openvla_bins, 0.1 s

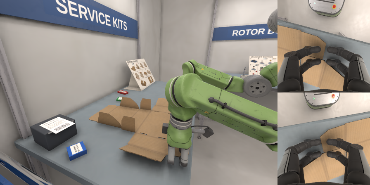R 270 106 766, -11 99 14, -52 6 -85, 13, tips 19 -14 130, 18 14 131, -18 15 131, -18 -15 131. L 126 215 436, 5 86 50, -22 50 -84, 14, tips 18 15 131, 18 -15 131, -18 -14 131, -18 15 131. Base. Camera 1207, -2 -95 -31

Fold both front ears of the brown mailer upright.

128 131 129 128 128 128 26 128 128 128 128 128 128 128 128 128 128 128 128 129 131 130 128 128 128 28 128 128 128 128 128 128 128 128 128 128 128 128 128 128 128
